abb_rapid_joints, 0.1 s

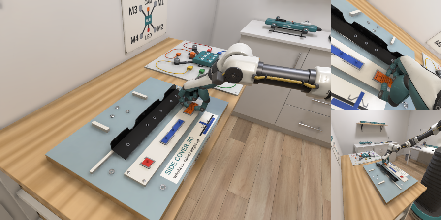R joints -1 52 90 50 -52 11, 444 -518 32, 0 8 -100, 99 -16 -1, 10, tips 18 29 107, 18 64 108, 7 45 62, -10 42 56, -22 41 51. Torso joints 389. Base. Camera 337 51 459, 26 -75 -61, -93 -36 4
MoveAbsJ [-1.1,52.1,89.9,49.7,-51.6,11.1], vmax, fine, tool0;
g_MoveTo 10.0;
Set_thumb [17.8,29.2,106.7];
Set_index [17.6,63.7,108.2];
Set_middle [6.5,44.6,62.4];
Set_ring [-10.4,42.2,56.2];
Set_little [-21.7,41.2,51.4];
Set_torso [388.6];
Set_base [0.0,0.0,0.0];

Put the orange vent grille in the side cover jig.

MoveAbsJ [0.6,51.5,88.5,51.1,-53.5,9.1], vmax, fine, tool0;
g_MoveTo 0.0;
Set_thumb [18.2,33.1,105.2];
Set_index [18.6,57.9,105.6];
Set_middle [6.5,44.7,62.3];
Set_ring [-10.6,42.5,56.0];
Set_little [-21.2,41.1,51.2];
